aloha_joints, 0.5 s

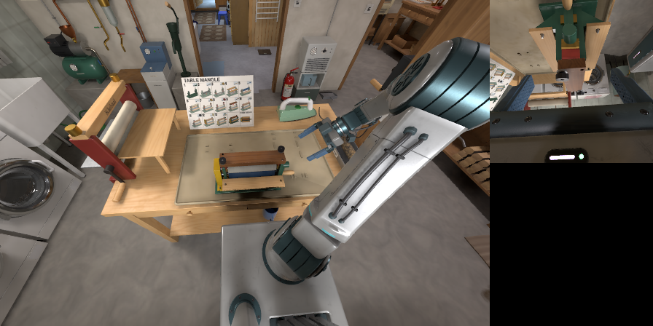R joints 52 24 16 111 29 77 -141, 420 -134 246, 0 70 -71, -100 -1 -1, 110. Torso joints 600. Base. Camera -4 145 741, 59 -4 -81, -7 -100 0
[0.899, 0.424, 0.271, 1.935, 0.514, 1.338, -2.466, 1.00, 0.600, 0.000, 0.000, 0.000]

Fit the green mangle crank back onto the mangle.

done
